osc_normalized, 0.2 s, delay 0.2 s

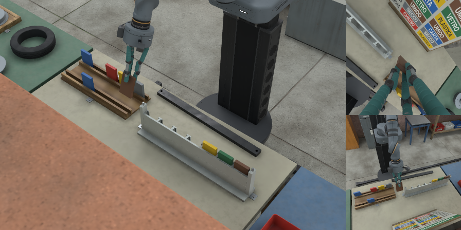R 685 -18 1030, 36 0 -93, 93 0 36, 19. Base. Camera 1605 983 2254, -52 -45 -73, -64 77 -2

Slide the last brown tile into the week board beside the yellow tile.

[0.000, 0.000, 0.000, 0.000, 0.000, 0.000, 0.79, -0.002, 0.346, -0.002]
